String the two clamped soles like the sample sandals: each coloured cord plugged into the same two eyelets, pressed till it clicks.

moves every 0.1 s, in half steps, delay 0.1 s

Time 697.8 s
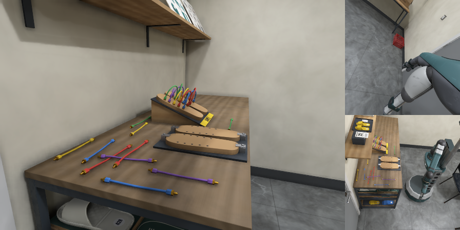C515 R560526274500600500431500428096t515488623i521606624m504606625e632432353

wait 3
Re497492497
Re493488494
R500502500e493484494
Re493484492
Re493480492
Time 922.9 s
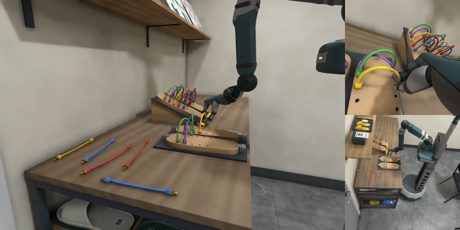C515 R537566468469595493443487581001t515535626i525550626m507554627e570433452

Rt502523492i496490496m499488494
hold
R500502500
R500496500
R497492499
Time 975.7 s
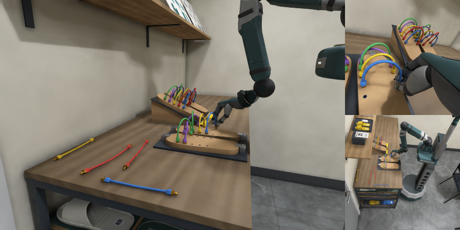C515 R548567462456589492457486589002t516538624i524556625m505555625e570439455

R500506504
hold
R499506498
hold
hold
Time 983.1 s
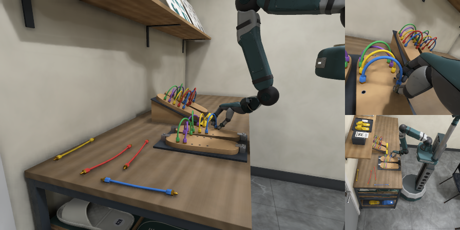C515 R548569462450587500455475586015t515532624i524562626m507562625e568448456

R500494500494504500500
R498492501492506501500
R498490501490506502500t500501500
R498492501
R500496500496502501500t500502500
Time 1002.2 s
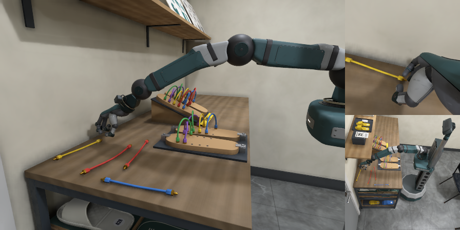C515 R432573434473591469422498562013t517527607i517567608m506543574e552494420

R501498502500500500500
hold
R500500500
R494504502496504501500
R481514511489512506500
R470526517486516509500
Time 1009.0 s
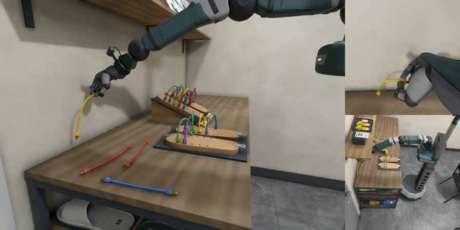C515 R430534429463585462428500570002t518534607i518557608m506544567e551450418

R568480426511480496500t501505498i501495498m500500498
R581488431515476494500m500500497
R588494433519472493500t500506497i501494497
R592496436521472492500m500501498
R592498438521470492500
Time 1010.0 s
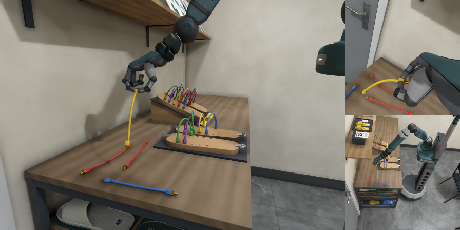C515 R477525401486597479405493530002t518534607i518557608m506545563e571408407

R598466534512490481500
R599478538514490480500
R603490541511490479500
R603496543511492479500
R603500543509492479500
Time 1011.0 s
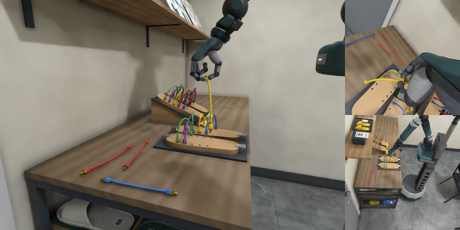C515 R532519421521598497404521517002t518534607i519556608m506545563e598388413

R570522534503498484500
R558522530501498487500
R546526532504498492500t501505498i501496498
R538536539505498496500t500503499i500498499
R528546547506498500500t500503498m500499502
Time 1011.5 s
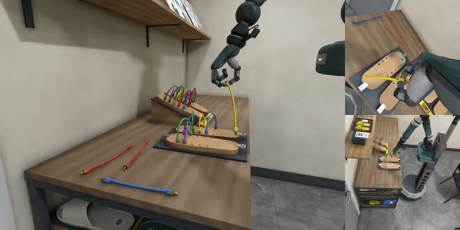C515 R549525429531595501406530516002t518534607i519556608m506545563e598388417

R519552553508498504500
R516554560512498510500m500499503
R518556566516498515500t500504498i501496498
R523556573521498516500m500501500
R524556576524498519500t500505498i501495498m500501498
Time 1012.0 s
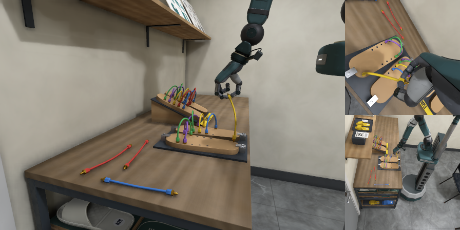C515 R554540444524596511404522517001t518534606i519557608m506544566e587398430

R525560574526498518500i501495497
R525566568527498516500t501506497i501494497m500500498
R522572560523500511500
R520576554520500508500t500506497
R517578547517502506500
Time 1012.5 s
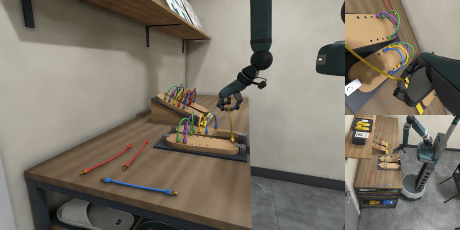C515 R559557462512594532402506519001t519534606i519556608m506545563e577419449

R515578541515502505500
R511570530510502505500
R508558521505502502500
R504536511t500505498i501495498
Rt500503499i500497498
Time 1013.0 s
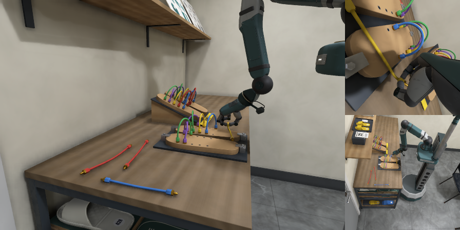C515 R562575471509591540402501521001t518534606i519556608m506545563e573439459

R501500502500500500500t500502499m500500501
Rm500499502
R502500499m500499503
hold
R500500500t500501500i500498499m500500501
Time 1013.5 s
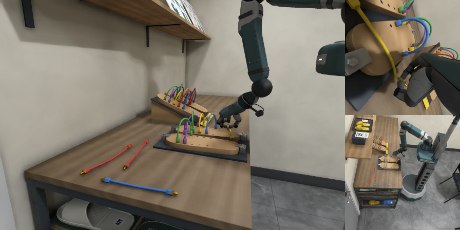C515 R562576471510591540402501521001t518534606i518557608m506544565e573439459

Rt500501500i500499500m500501499
Rt500498500i500502500
Rt500496500i499504500
Rt500492499i499510499m500499501
Rt499494501m500499505
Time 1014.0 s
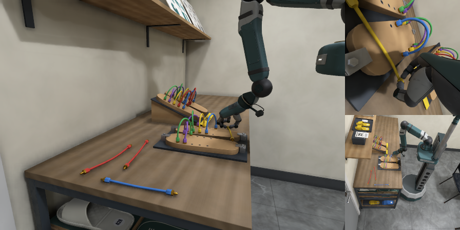C515 R562576471510591540402501521004t518532606i518559608m506545565e573439459

Rt499497500m500500506
Ri500501500m500500506
R500492500t500501500m500500505
R500470500
R500460500
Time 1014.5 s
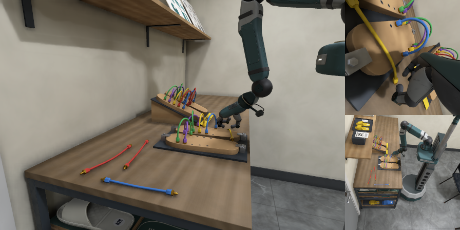C515 R562574471509591540402501521013t517527607i517566608m506544573e574436458

R502474499
R500492500
hold
hold
Ri500501501
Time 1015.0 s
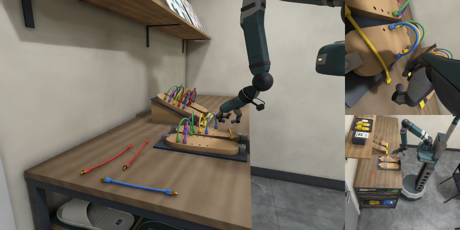C515 R562570471509591540402501521013t518527607i517566608m506544574e575433457

Rt500495507i499507509m499500509
Rt501483516i500521517m498508529
Rt499473517i503532515m499535546
Rt499468509i504530506m500557540
Rt498476502i506515501m501547523
Rt498487498i505507498m502530504
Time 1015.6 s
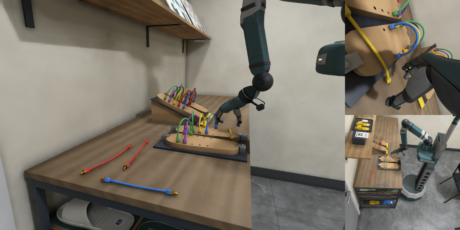C515 R562570471509591540402501521089t517493624i521603625m505592626e575433457

Rt498494499i503503500m501514500
hold
hold
hold
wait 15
R502492493507502512500t500512502i500490502m500493500
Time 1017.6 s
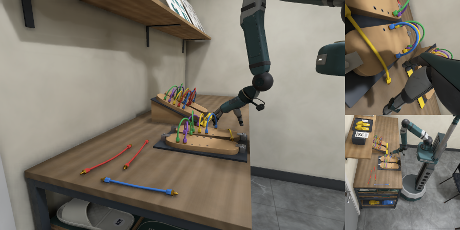C515 R562570471509591540402501521096t515488623i524606624m506606626e575433457

R505484483513502523500t500517502i500483502m500488500
R505480479517502528500t500515501i500485501m500489500
R505480479517502528500t500510500i500489500m500489500
R505482479515500529500t500509500i500490500m500488500
R503484480514500527500t500511500i500489500m500488500
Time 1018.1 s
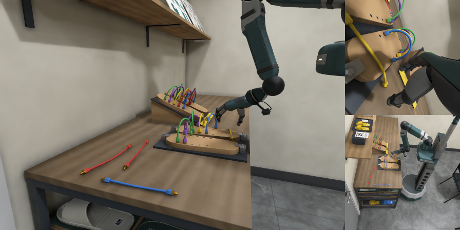C515 R563566467494587549404481521071t515505625i523589626m506593626e572440458

R502488489509500518500t500509500i500495500m500488500
R500496496t500502500i500496500m500495500
Rt500502500i500498500m500496500
R500500500t500500499
Rt500507499i500496499m500495499
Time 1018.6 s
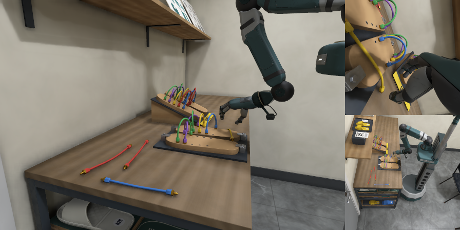C515 R563563465483582555408467520048t515515625i523578626m506578626e569448458

Rt500502499i500498499m500498499
Ri501500500m501500500
Rt500498500i500502500m500502500
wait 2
R499524503499498492500t500511500i500489500m500488500
R497546503497496486500t500512500m500489500
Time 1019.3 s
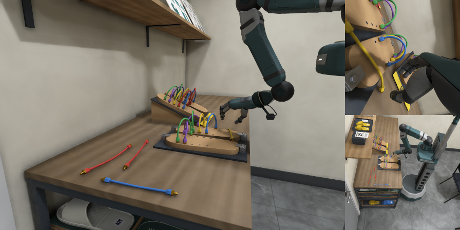C515 R563563465483582555407468520046t515517624i523577625m506577625e569447458

R498550505497496486500t500507500i500492500m500493500
R498544507498498490500t500504499i500499499m500499499
R499534509t500502500i500498500m500498500
R497524510500502500500t500503500i500498500m500497500
R498514505t501509498i499494499m500494499
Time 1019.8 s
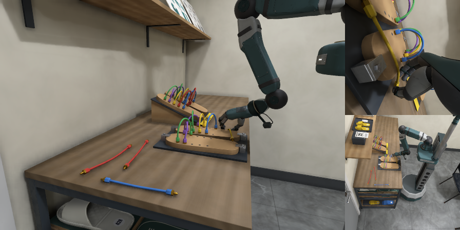C515 R562576467490584553405476519023t515528624i524567625m506566625e569455459

Rt500500501i500499500m500499500
Rt500504499i500498500m500498499
Rt501509497i500496499m500495498
Rt500502501i500497501m500497501
hold
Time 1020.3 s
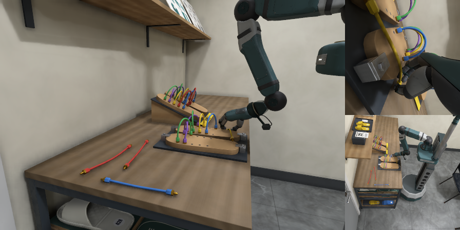C515 R562576467490584553405476519009t516537622i523561624m506561624e569455459

Rt499498502i501498501m500498502
Rt499503500i500495500m500496500
Rt500505500i500494500m500495500
Ri500494500m500495500
Rt500499500i500494500m500500499
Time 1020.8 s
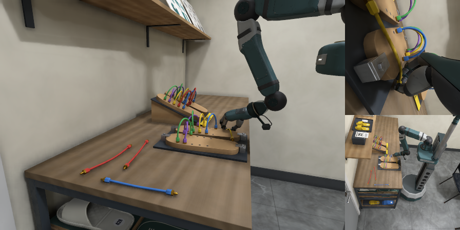C515 R562576467490584553405476519006t515535625i524556626m506558626e569455459

Rt500502499i500498499m500498499
Rt501509497i499497498m500496498
Rt501515496i499496498m500493498
Rt501513496i499495498
hold
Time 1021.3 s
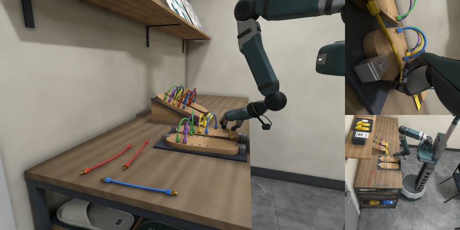C515 R562576467490584553405476519004t515537624i524555625m507557626e569455459

Rm499493497
Rt501512496
Ri498494498
R500496500t501513496
R497472499496500500500m500493497
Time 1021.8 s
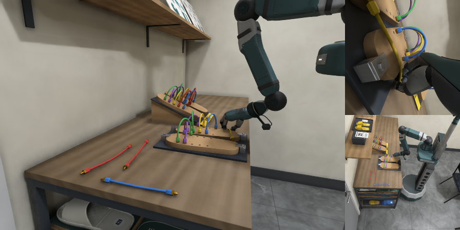C515 R562576467490584553405476519003t515537624i524554625m506557626e569455459

R493444494491502499500
R484422487480504499500t501514495
R475410477471506496500i499493497m500492496
R469404475466508495500t501515494
R466404472466510494500t501516494i498492497m499491496
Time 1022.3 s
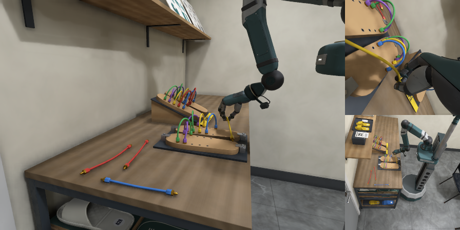C515 R557556463494593537405483527003t515537624i524554625m507557626e574424450

R458414462467506493500
R450428450472502493500
R438454438478492493500
R429478428485484493500
R425494423490482495500
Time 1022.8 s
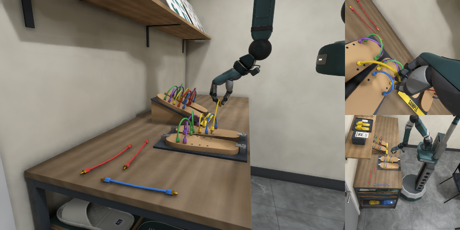C515 R543541448500599515404496527003t515537624i524554625m506556625e582402431

R424500422490482497500
R426506421492482496500
R430512426491486499500
R448532447489498506500
R472552472488512515500
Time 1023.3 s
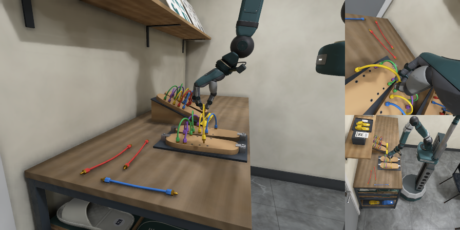C515 R526542431500600508401499515003t515537624i524554625m506556625e577404422

R493562494487520522500
R507560508485524523500
R511544513484526521500
R511530513483528517500
R509520514480528516500
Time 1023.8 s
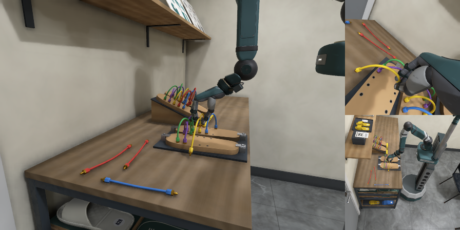C515 R525556431483599497408486536003t515537624i524554625m506556625e564420424

R507518514480526516500
R507518514481526518500
R507516514481526518500
R507516512480524516500
R507518512480524516500
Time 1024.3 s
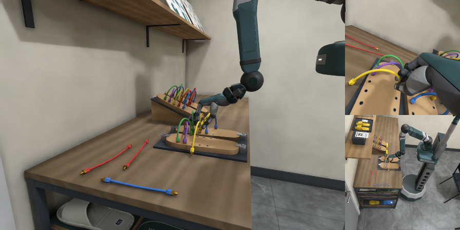C515 R526561434465592484424482562003t515537624i524554625m506556625e560431430

R501520515481522513500
R495522517486516509500
R496522512493510505500
R498520507
hold
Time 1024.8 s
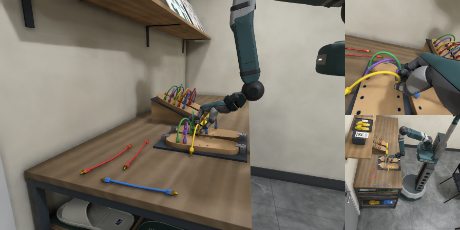C515 R526566437456587480434483573003t515537624i524554625m506556625e558440433

R500504500500500500500
hold
hold
hold
R500498500
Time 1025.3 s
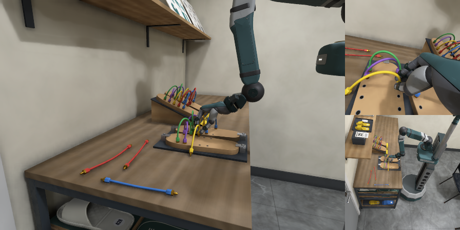C515 R526566437455587480434483573003t515537624i524554625m506556625e558440433

R501492502
R496492506
R492496507500502500500
R493506505
R497512503
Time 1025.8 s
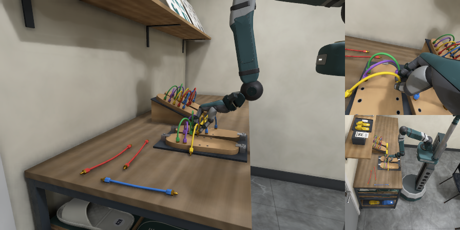C515 R525565438455587480434483573003t515537624i524554625m506556625e558438434

hold
hold
R500502500
hold
R502504499t502519493i498491497m500490496
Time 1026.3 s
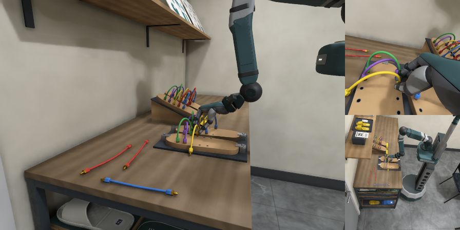C515 R524567438455587480434483573003t515537624i524554625m506556625e558440434

R503508501493506505500t503524490i497489495m499488494
R503514503488512509500
R506518504489510506500t503524490i497489495
R505518502m500488494
R500518500t502523490
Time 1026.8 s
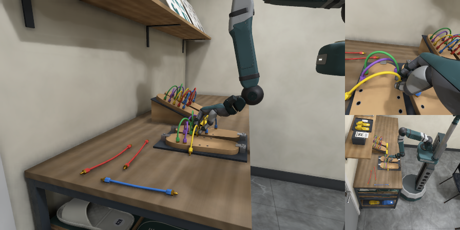C515 R525568439450584478440485578001t516539624i524555625m505556625e557443435

R497518499
R499520496
R502520495
R503522497
R502520499
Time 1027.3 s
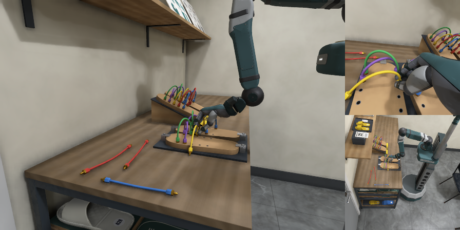C515 R525569439449583478440484578001t517541623i525557626m506557626e557444435

R500512500
R500506500
R499504498
hold
hold
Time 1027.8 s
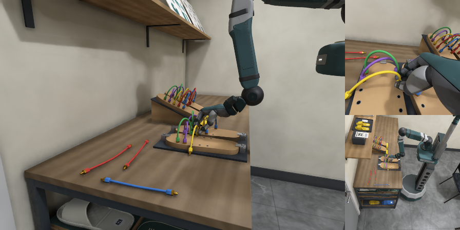C515 R525568438450584478440485578001t517541623i525556626m506557626e557443435

R500504500t501521491
R500502500t500514494i497491496m499491495
Rt499501499i499499499m500499498
Rt499492501i500505500m500505499
R500502500t499491501i500506500m501506500
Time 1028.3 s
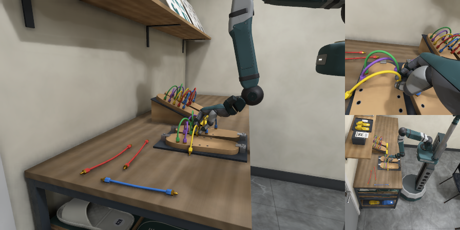C515 R525568438450584478440485578004t516538623i525558625m506558625e557443435

R500500500t499490502i500506500
R497494499t500495501i499504500m500504501
R497488499t500499500i499501500m500501500
Ri499499500m500499500
hold
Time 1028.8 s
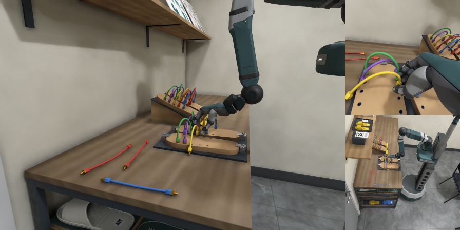C515 R525567438450584477439485578017t515531624i524563625m507563625e558441435

Rm500499500
hold
Rt500504500i500495500m500495500
hold
Rt500504500i500495500m500495500
